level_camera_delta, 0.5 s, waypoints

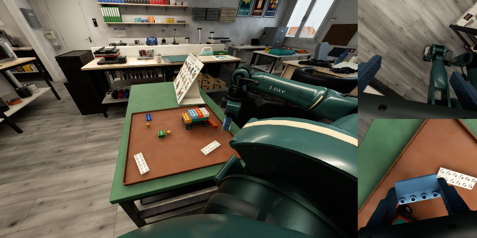R 215 337 416, 0 100 0, -41 0 -91, 62. L -407 274 -142, 0 100 1, 71 0 70, 110. Base. Head -44 37. Camera 1297, 0 60 80, 100 0 0

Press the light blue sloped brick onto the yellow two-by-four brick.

R451488528500579499490 L500500501499501500500 B500500500
